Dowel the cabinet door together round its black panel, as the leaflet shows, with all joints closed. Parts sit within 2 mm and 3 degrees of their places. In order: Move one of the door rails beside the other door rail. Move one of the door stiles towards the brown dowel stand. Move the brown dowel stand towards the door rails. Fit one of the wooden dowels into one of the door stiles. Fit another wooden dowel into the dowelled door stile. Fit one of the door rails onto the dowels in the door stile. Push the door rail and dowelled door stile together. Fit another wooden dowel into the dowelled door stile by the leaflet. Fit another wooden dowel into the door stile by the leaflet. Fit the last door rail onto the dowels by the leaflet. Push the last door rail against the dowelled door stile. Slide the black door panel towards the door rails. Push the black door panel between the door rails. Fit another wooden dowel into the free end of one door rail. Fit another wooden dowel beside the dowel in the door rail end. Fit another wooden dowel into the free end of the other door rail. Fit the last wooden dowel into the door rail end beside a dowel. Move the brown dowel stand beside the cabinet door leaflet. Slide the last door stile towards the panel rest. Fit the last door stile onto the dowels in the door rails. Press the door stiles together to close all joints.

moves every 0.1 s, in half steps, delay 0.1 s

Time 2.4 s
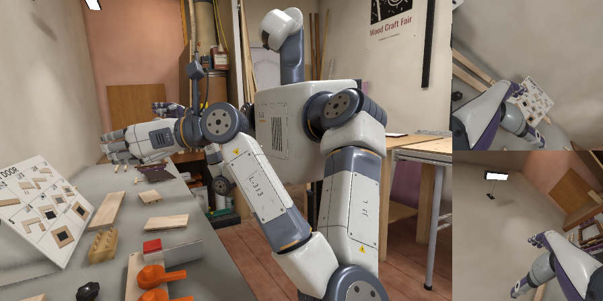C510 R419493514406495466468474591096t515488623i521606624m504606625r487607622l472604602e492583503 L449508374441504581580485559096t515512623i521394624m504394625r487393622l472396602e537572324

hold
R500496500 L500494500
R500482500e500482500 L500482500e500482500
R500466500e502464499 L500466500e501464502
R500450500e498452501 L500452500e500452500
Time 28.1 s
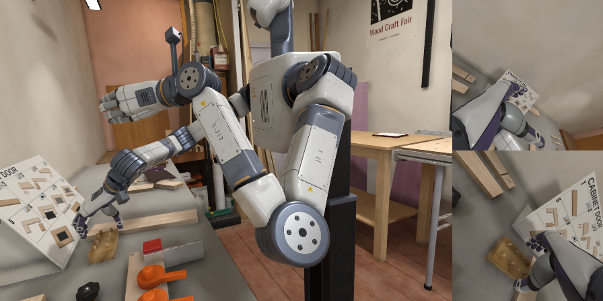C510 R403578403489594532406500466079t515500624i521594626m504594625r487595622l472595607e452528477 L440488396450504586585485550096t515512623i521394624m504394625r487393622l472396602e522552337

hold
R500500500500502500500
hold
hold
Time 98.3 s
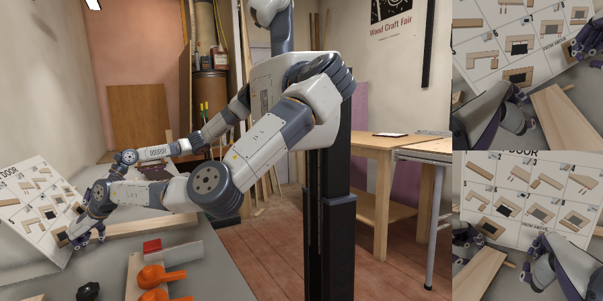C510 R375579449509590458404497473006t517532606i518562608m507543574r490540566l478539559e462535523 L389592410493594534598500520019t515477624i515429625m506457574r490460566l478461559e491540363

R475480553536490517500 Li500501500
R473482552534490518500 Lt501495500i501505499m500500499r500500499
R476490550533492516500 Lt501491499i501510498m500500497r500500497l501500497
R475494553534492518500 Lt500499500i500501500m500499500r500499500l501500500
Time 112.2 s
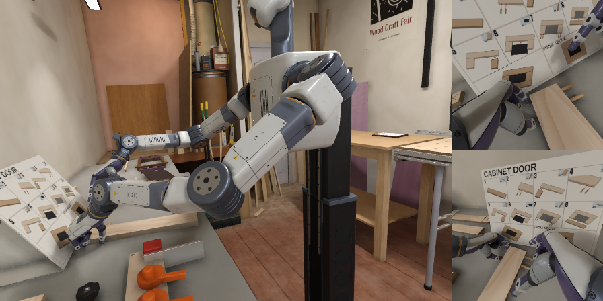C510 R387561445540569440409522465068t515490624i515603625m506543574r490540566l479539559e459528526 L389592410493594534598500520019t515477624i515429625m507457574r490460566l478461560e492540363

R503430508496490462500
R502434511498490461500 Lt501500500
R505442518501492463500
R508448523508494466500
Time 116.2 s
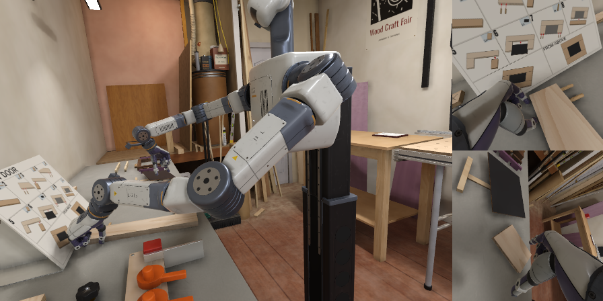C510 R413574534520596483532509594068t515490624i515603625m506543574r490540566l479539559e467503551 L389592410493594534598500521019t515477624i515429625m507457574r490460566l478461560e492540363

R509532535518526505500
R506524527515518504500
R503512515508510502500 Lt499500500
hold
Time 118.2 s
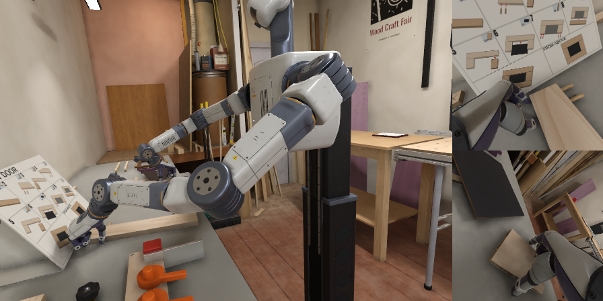C510 R415591541516598492547500588068t515490624i515603625m506543574r490540566l479539559e466510548 L389592410493594534598500520019t515477624i515429625m507457574r490460566l478461560e492540363

Rt500513501i500487501
hold
Ri500488500
Rt500502502i500498501
Rt501511502i501484501m500500497r500500498l500500498 Lt499500500
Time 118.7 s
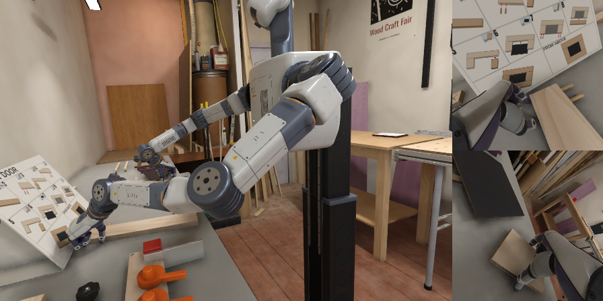C510 R415591541516598492547500588053t515500626i515592625m506543574r490540566l479539559e466510548 L389592410493594534598500520019t515477624i515429625m507457574r490460566l478461560e492540363

R500500500t501524501i502471499r500500497
R500492500t501530501i502468498m500500497l501500497
R499478498t500531499i502468497m500500497r500500497
R500464500m500500497r500500497l501501497
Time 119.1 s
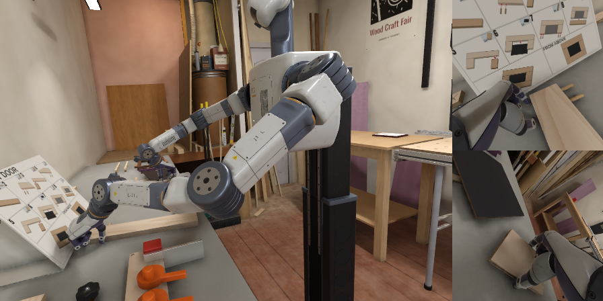C510 R415591541516598492547500588051t515501626i515589626m506543571r490540563l479539557e466509549 L389592410493594534598500520019t515477624i515429625m507457574r490460566l478461560e492540363

R500458500m500500497
R500462500m500500497r500500497l500500498
R500470500i502468496m500500497l500500498
R500482500m500500497r500501497l500500498
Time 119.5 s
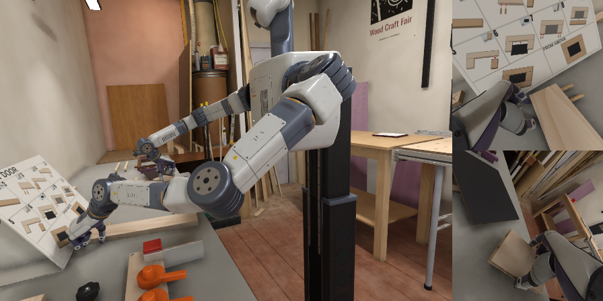C510 R415582541516598492547500588050t514502626i515589626m506544567r490540559l479540554e468506551 L389592410493594534598500520019t515477624i515429625m507457574r490460566l478461560e492540363

hold
Rt502530499m500501498r500501498l500501498
hold
hold
Ri502470497m500501499r500501499l500501499 Lt500499500
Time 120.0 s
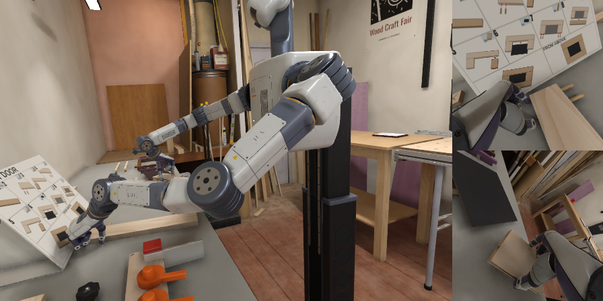C510 R415581541516598492547500588051t515501626i515588626m506545563r490542556l478542551e468506551 L389592410493594534598500520018t515476624i515429625m507457574r490460566l478461560e492540363

hold
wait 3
R492494481500486500500
R484488462500470500500 L500500500498498501500
R478484450498462501500e484490487
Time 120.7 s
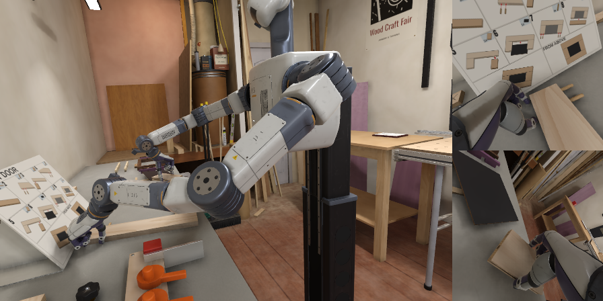C510 R414580538516598493538500593051t515501626i515588626m506545563r490542556l478542551e467506550 L389592410493594533598500521018t515476624i515429625m507457574r490460566l478461560e492540363

R478484450500462500500e487488487 Lt500501500
R479484451500462500500e486492486
R479486451500460500500e484494484
R478486452500460500500
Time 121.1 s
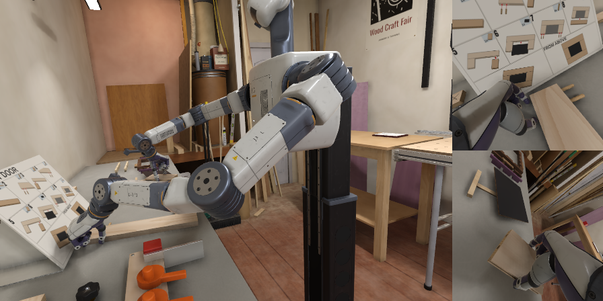C510 R409577528517598498511500599051t515501626i515588626m506545563r490542556l478542551e463504547 L389592410492594533598500521019t515477624i515429625m507457574r490460566l478461560e492541363

R479488451500460500500
R479490451500462500500
R479494451498462501500
R478496452498462501500
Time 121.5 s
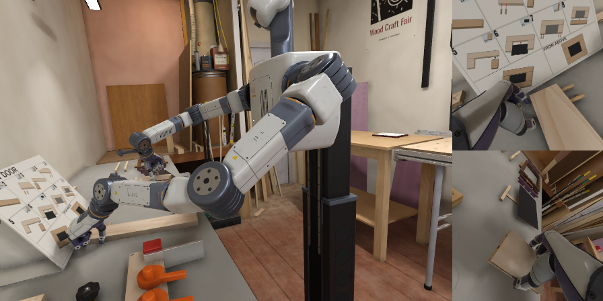C510 R405575518517598502484500599051t515501626i515588626m506545563r490542556l478542550e461504544 L389592410493594533598500521019t515477624i515429625m507457574r490460566l478461560e492541363

R479496451500460500500
R479498451501460502500
R479498451501462502500
R479500451498462501500
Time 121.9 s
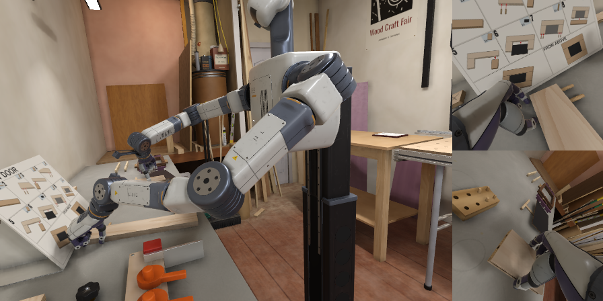C510 R400575507515598508454500589051t515501626i515588626m506545563r490542556l478542550e458504540 L389592410493594533598500521019t515477624i515429625m507457574r490460566l478461560e492541363

R479498451498460501500e487490485
R480500453500460500500e487490485
R480498453500462500500
R480500453500462500500
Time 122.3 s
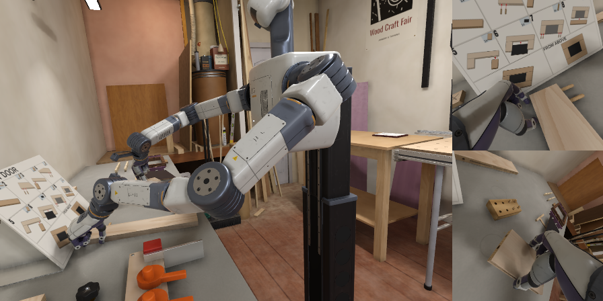C510 R396575499513598511434500575051t515501626i515588626m506545563r490542556l478542550e456503537 L389592410493594533598500521019t515477624i515429625m507457574r490460566l478461560e492541363

R479498451500462500500 Lt500499500
R480500453500462500500
R479500451498460501500t500530500i502469497r499501500
R480502453498460501500
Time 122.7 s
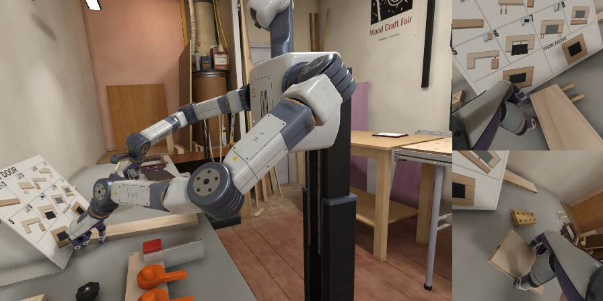C510 R392575489510598515416500554051t515501626i515588626m506545563r490542556l478542550e454503534 L389592410493594533598500521018t515476624i515429625m507457574r490460566l478461560e492541363

R480504453498462501500
R480508453500462500500
R480510453500462500500e492498484 Lt500501500
R479514451498460501500e490496482
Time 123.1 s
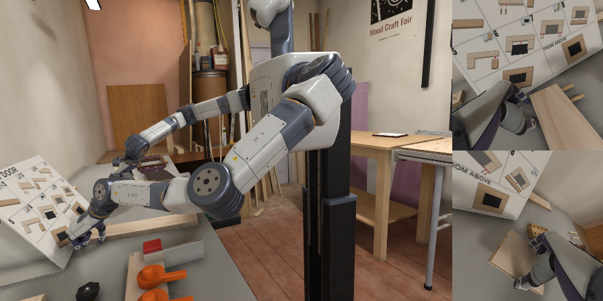C510 R387577479506598517404501529051t514501626i515588626m506545563r490543556l478542550e452503531 L389592410492594533598500521018t515476624i515429625m507457574r490460566l478461560e492541363

R479516454498462501500e493504483
R480518453498460501500e492508481
R481520455500462500500
R480522453500460500500
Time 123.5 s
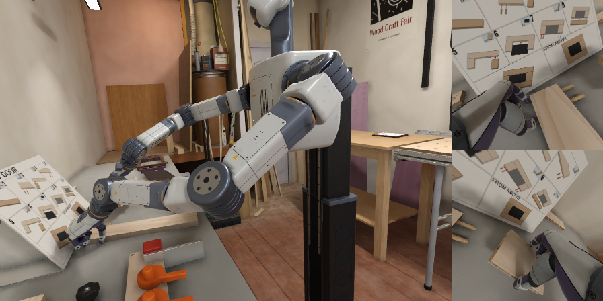C510 R382581469500598517400501498051t514501626i515588626m506545563r490543556l478542550e451504527 L389592410492594533598500521019t515477624i515429625m507457574r490460566l478461560e492540363

R481522455498462501500
R485528464498472501500
R492534474498482501500
R495534486
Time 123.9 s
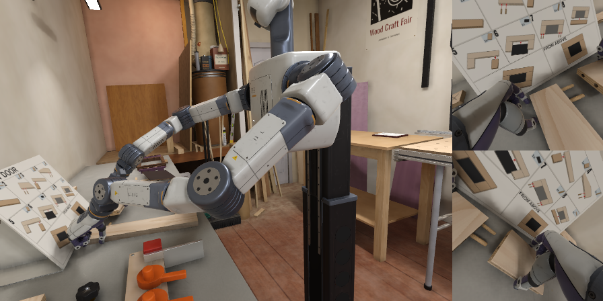C510 R379587462497599517402501480051t514501626i515588626m506545563r490543556l478542550e449507523 L389592410492594533598500521019t515477624i515429625m507457574r490460566l478461560e492540363

R500530493
R502516499500500500500
Lt499499500
hold
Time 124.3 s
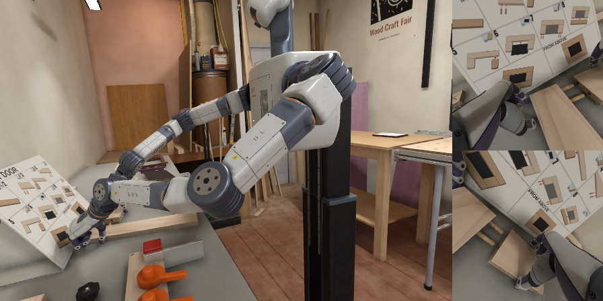C510 R380591461497599517402501479051t514501626i515588626m506545563r490543556l478542550e449509521 L389592410492594533598500521019t515477624i515429625m507457574r490460566l478461560e492540363

R500500500
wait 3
Rt502529500
Lt500501500
hold
hold
R498502494502498506500
R499504488501498509500
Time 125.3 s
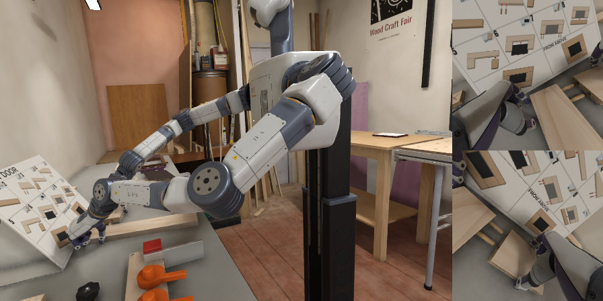C510 R379591461495598517402499479051t514501626i515588626m506545563r490543556l478542550e449510521 L389592410492594533598500521019t515477624i515429625m507457574r490460566l478461560e492540363

R501504487500498507500 L501500502
R502500489
R502500489
R502500489
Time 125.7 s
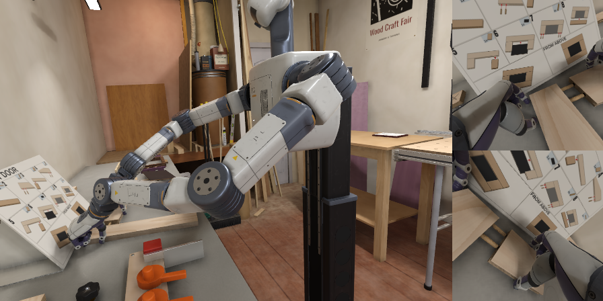C510 R379591459492598517403496478051t514501626i515588626m506545563r490543556l478542550e449511520 L389592411492594533598500521019t515477624i515429625m507457574r490460566l478461560e492541363

R502500492 L499500503
R502500489e496498491 L499500506
R504500488e495498489 L498500508
R504500488e496500491 L497500509t501499500
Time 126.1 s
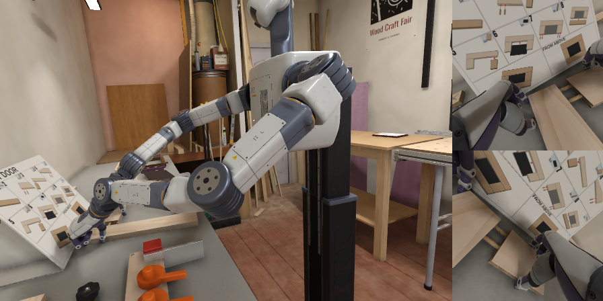C510 R380591457493598517402497478051t513501626i514589626m506545563r490543556l478542550e449510518 L389592411493594533598500521019t514477624i515429625m507457574r490460566l478461560e492540364

R502500489e498502494
R502500492e498500497 Li501500500
R501500497 L502500499
R499500503t504522501i503476499 L502500492i501500501
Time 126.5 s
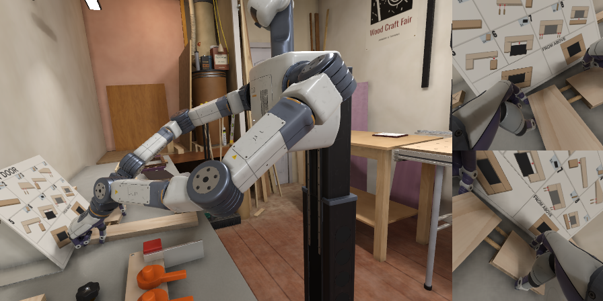C510 R380592457493598517402496478051t512501626i514589626m506545563r490543556l478542550e448510518 L389592411493594533598500522019t514477624i515429625m507457574r490460566l478461560e491541364

Rt501507501i501492501 L502500492t502499500
Rt499499500i499501500
Rt498497500i499503500
Rt499496499i499504500 Lt499500500
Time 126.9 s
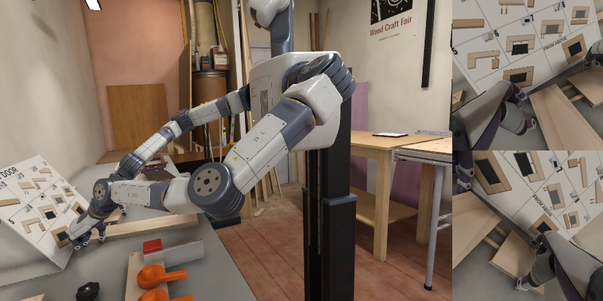C510 R380591457492598517403496478055t512498625i514591626m506545563r490543556l478542550e449510519 L389592410492594533598500521018t516476624i516429626m507457574r490460566l478461560e492541363

hold
Ri500502500 Li499500499
Rt501498500i501505499m500499504r500499502l500499503
Rt502497500i501506499m500500506r500498506
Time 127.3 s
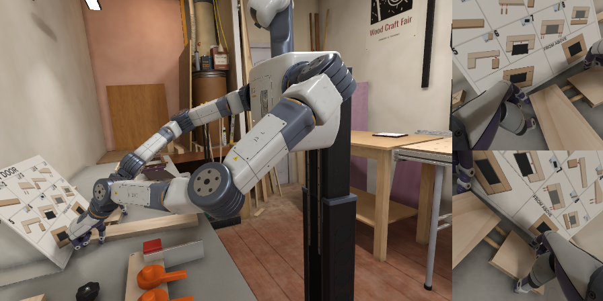C510 R380592457492598517403496478060t512495625i513595626m506545564r490543557l478542551e449510519 L389592410492594533598500521018t515476624i515430625m507457574r490460566l478461560e492541363

Rt502497500i501506499m500500506r500499505l501498506
Ri501504499m500500506l501499503
Rt501498500m500499505r500500502
Rm500499504r500500502l500500502
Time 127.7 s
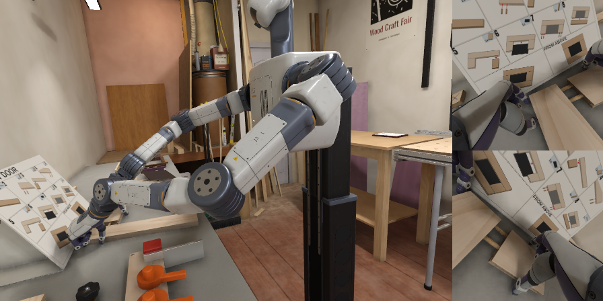C510 R380592457492598517403496478065t514492624i515600625m506544572r490541562l478540556e449510519 L389592410492594533598500521018t515476624i515430625m507457574r490460566l478461560e492541363

Rl500500503
Rr500500502l500500502
Rr500500502l500500502
Rl501500501
Rr500499501
R500486500l501499501
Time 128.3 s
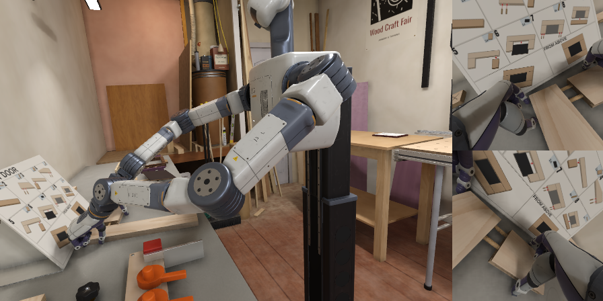C510 R380591457492598517403496478065t514491624i515599626m506544574r490541565l479540559e449510519 L389592410492594533598500521018t515476624i515430625m507457574r490460566l478461560e492541363

R500462500r500499501
R500448500
R499452503
R500470500
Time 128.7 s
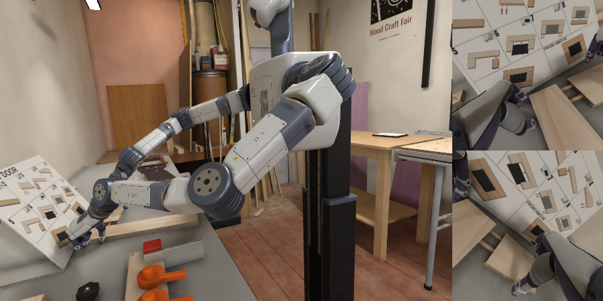C510 R380582457492598517403496478066t514491624i515599626m506544574r490540566l479539560e449507521 L389592410492594533598500521018t515476624i515430625m507457574r490460566l478461560e492541363

hold
hold
hold
R495504521488500496500t501513501i500491500 L501500497
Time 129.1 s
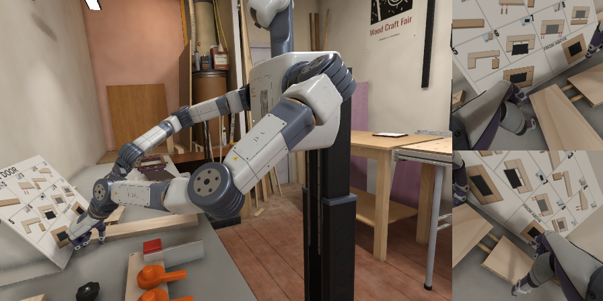C510 R380582457492598516403496478065t514492624i515599626m506544574r490540566l479539560e449506522 L389592410492594533598500521018t515476624i515430625m507457574r490460566l478461560e492541363

R489506541476500492500e520498547 L502502496502500499500
R486506558469500490500t500511500i500491499e525494558
R486504558466500489500t500508499i500492499
R486502558466500489500t500509500i500490500
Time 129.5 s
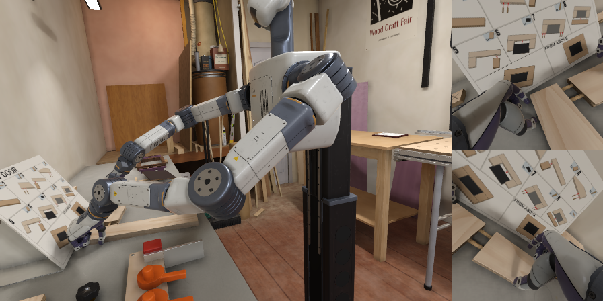C510 R378583466498600498402498478045t515506625i515588625m506544574r490540566l479539560e453505532 L390592410493594534598500521018t515476624i515429625m507457574r490460566l478461560e492541362

R483502557466500489500t500510500i500488500 L502500499
R484512554466498489500t500510500i500488500 Lt501501500
R484520554467500491500t500509500i500493500
R488532539474500493500t500509500i500495500
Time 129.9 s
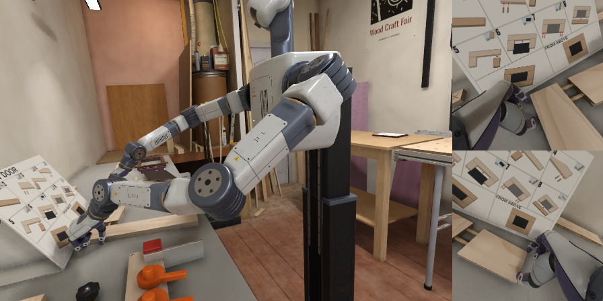C510 R374585478506596472402500478025t515519625i515574626m506544574r490540566l479539560e458507539 L390592409493594534598500521019t515477624i515429625m507457574r490460566l478461560e492541362

R494538523483500497500t500501499i500496499l500500499 L498500501
R499536503492500498500t501511498i502484497m500500498r500500498l500501498
R502522492t500505499i500495499m500499500r500500499l500500499
R503512491t501514497i501489497m500500498r500500498l500501498
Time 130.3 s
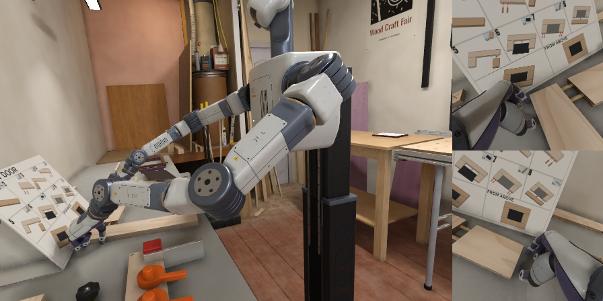C510 R374591478507594467402500478012t516527623i516563624m506543573r490540565l479539559e459512538 L390592410493594534598500521019t516477624i515429625m507457574r490460566l478461560e492541362

Rt500497501i499507502m500500502r500500501l500500501
R501502497t499495501i499507502 L499500503
R501500494t499492502m500500502e495492496 L499500506
R501500490 L497500507
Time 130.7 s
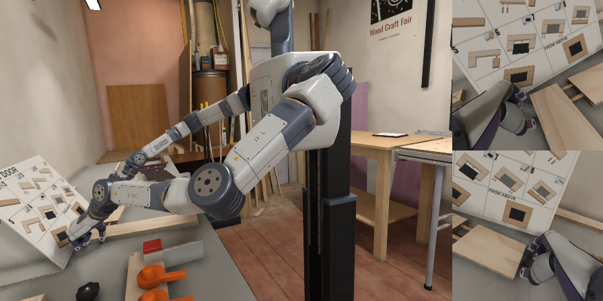C510 R374592477507594467402500478016t515525624i515569625m506543574r490540566l478539559e458512538 L390592410493594534598500521019t516477624i515429625m507457574r490460566l478461560e492541363

R503500486 L497500507
R506500484 L498500508
R509500482t501499500 L499500513
R512502478 L500500517
